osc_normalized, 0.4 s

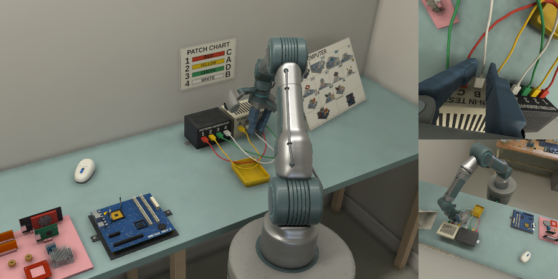R 641 -131 876, -2 14 -99, -23 96 14, 22. Base. Camera -843 512 1909, 79 -25 -56, -29 -96 2

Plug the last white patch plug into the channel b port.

[-0.008, 0.009, 0.005, -0.171, -0.019, -0.001, 0.52, 0.000, 0.000, 0.000]
